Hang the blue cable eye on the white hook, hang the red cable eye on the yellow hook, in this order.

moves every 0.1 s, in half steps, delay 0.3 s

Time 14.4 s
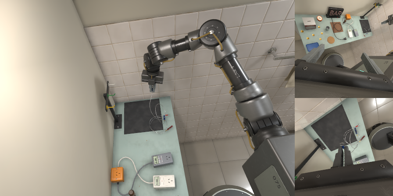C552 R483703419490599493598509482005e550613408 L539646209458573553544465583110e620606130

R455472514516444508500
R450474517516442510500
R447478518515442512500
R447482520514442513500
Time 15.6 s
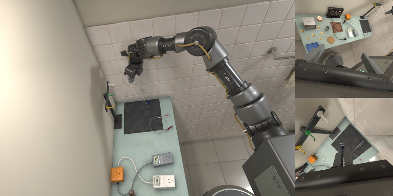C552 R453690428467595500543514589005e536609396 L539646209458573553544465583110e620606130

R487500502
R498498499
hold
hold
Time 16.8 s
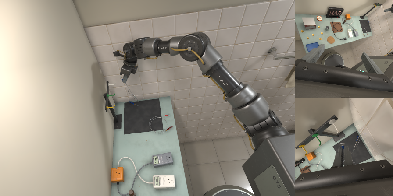C552 R445690429462592495526516595005e531615397 L539646209458573553544465583110e620606130

R500500500
hold
hold
hold
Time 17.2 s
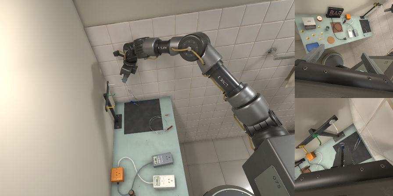C552 R445690429462592495526516595005e531615397 L539646209458573553544465583110e620606130

hold
hold
hold
hold
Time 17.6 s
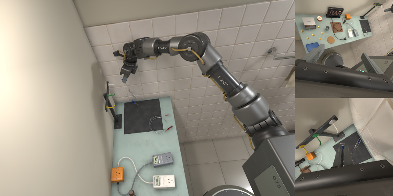C552 R445690429462592495526516595005e531615397 L539646209458573553544465583110e620606130

hold
hold
hold
hold
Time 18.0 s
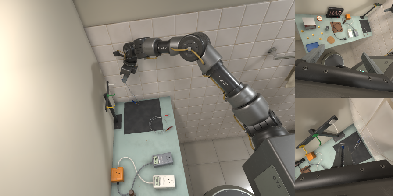C552 R445690429462592495526516595005e531615397 L539646209458573553544465583110e620606130

hold
hold
hold
hold
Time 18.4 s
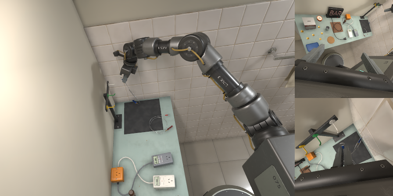C552 R445690429462592495526516595005e531616397 L539646209458573553544465583110e620606130

hold
hold
hold
hold
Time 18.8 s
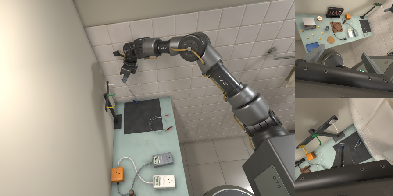C552 R445690429462592495526516595005e531616397 L539646209458573553544465583110e620606130

hold
hold
R488506498
R475512498
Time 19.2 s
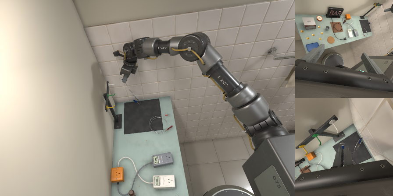C552 R445690429462592495526516595005e531615397 L539646209458573553544465583110e620606130

R465520498
R462522500
R466522499
R477518498
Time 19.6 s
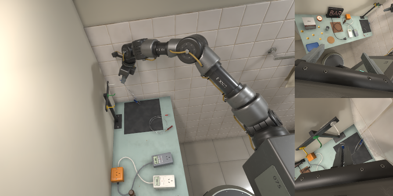C552 R442691429462593495526516595005e528617396 L539646209458573553544465583110e620606130

R487514500502500501500
R492512499501500503500
R490514499502500507500
R489516501503500516500
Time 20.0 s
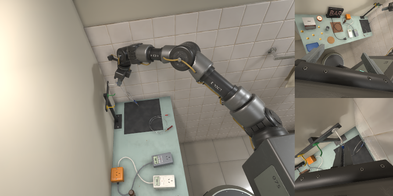C552 R436696429462593495526515595005e522624394 L539646209458573553544465583110e620606130

R487516502504500525500
R487516502503498533500
R485514499505498535500
R485512499507500536500
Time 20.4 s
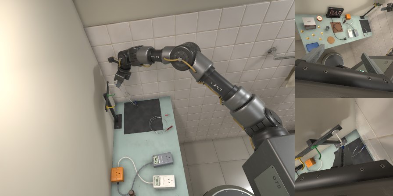C552 R434699429456590497525515596005e523625396 L539646209458573553544465583110e620606130

R485508499506500532500
R487506500504500525500
R492500499501500515500
hold
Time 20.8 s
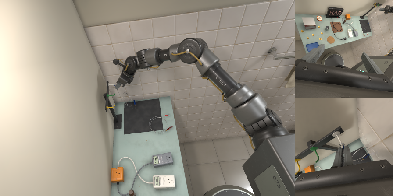C552 R431701429439579499521517596005e531625403 L539646209458573553544465583110e620606130

hold
R500500500
hold
hold
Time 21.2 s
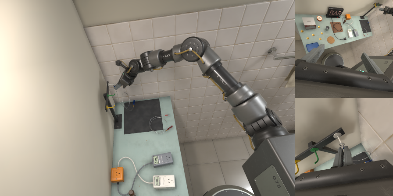C552 R430702429430571501519518596005e534627407 L539646209458573553544465583110e620606130

hold
hold
hold
hold
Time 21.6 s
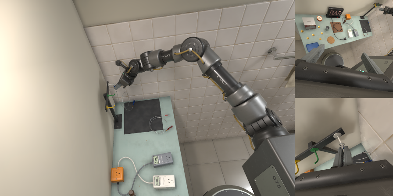C552 R430702429430571501519518596005e534628407 L539646209458573553544465583110e620606130

hold
R500500500500500500523
hold
hold
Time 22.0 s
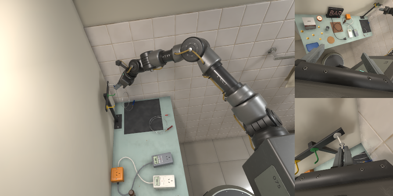C552 R430702429430571501519518596005e534628407 L539646209458573553544465583110e620606130

hold
hold
hold
hold
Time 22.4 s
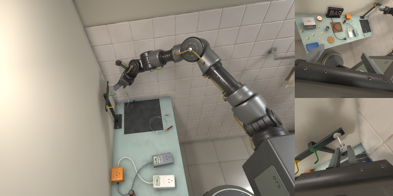C552 R430702429430571501519518596027e534628407 L539646209458573553544465583110e620606130

hold
hold
hold
R502500501
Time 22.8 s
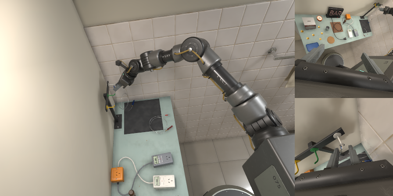C552 R430702429430571501519518596028e534628407 L539646209458573553544465583110e620606130

hold
hold
hold
hold
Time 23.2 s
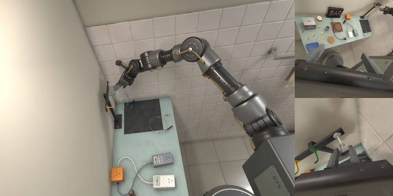C552 R430702429430571501519518596028e534628407 L539646209458573553544465583110e620606130

R532494498
R564492499501502498500
R592496496499510496500
R604506494498522489500e568454513
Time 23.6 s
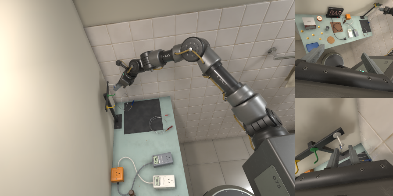C552 R430702429430571501519518596028e534628407 L539646209458573553544465583110e620606130

R605518490494536481500e547450497
R598526492491548476500e527450484
R594532490490552475500e511458481
R594536490488554475500
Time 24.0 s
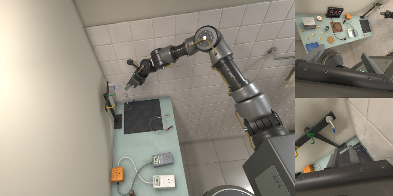C552 R449702428433574507530518594028e547621411 L540646209458573553544465583110e620606130

R595538488485554476500
R594540486483554477500
R590540485482554479500
R586542483481554481500
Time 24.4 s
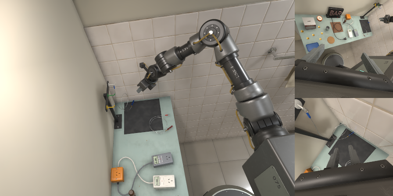C552 R467709426451585521563517576028e551612408 L539646209458573553544465583110e620606130

R581544481479554482500
R577544480475554485500
R570542482475554487500
R565542482474554489500e516522520
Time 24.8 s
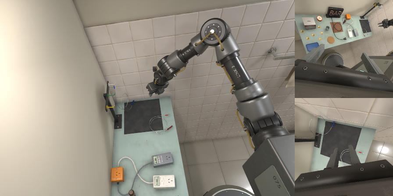C552 R485717423471593524588516546028e552611408 L539646209458573553544465583110e620606130

R556540484475554493500e520524522
R550536483474552495500
R542534483473552499500
R535532485472552501500
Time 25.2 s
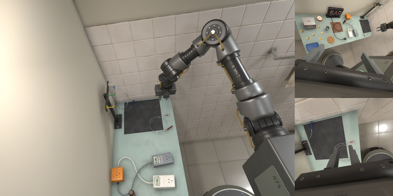C552 R498725419486598515599513508028e554615411 L539646209458573553544465583110e620606130

R530532487473552503500
R523530489475552506500
R515526488474552508500
R510522491475552510500
